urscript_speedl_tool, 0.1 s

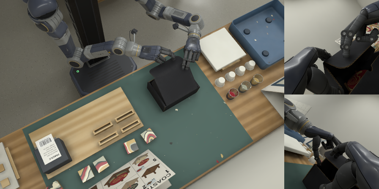R 154 1093 608, 73 67 -17, 65 -74 -15, 76, tips 15 1 124, 24 92 125, 7 93 125, -10 41 66, -21 39 59. L 244 1087 572, -18 63 -76, 14 78 61, 73, tips 16 -5 125, 24 -92 126, 6 -92 125, -10 -40 66, -21 -39 59. Base. Camera 1211, 3 93 36, 100 -3 0

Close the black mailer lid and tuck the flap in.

speedl(in_tool([-0.045, -0.010, 0.060, 0.00, 0.00, 0.00]), a=5) # right
rq_move(52) # right
set_thumb([0.000, 0.000, 0.000]) # right
set_index([0.000, 0.000, 0.000]) # right
set_middle([0.000, 0.000, 0.000]) # right
set_ring([0.000, 0.000, 0.000]) # right
set_little([0.000, 0.000, 0.000]) # right
speedl(in_tool([0.003, -0.002, 0.001, 0.00, 0.00, 0.00]), a=5) # left
rq_move(33) # left
set_thumb([0.000, 0.000, 0.000]) # left
set_index([0.000, 0.000, 0.000]) # left
set_middle([0.000, 0.000, 0.000]) # left
set_ring([0.000, 0.000, 0.000]) # left
set_little([0.000, 0.000, 0.000]) # left
set_base([0.000, 0.000, 0.00])
